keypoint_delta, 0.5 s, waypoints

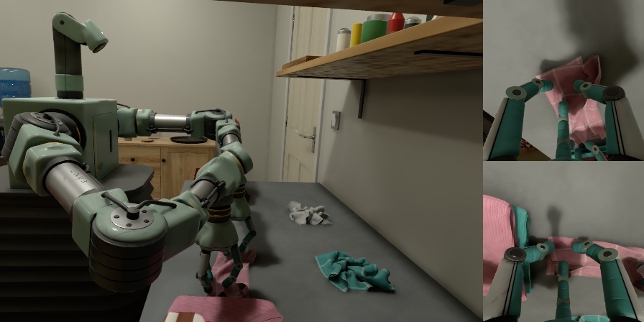R -42 411 665, 0 100 0, 45 0 89, 33, tips 0 -25 147, 21 12 147, -21 12 147. L -10 412 837, 0 100 0, 99 0 10, 38, tips 0 27 146, 23 -14 146, -23 -13 147. Base. Camera 443, 1 20 98, 100 -4 0

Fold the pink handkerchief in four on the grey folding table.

R497503502499500496505500503t500500500i501501500m499500500 L493502500497500495506501506t500500500i500500500m500500500 B500500500
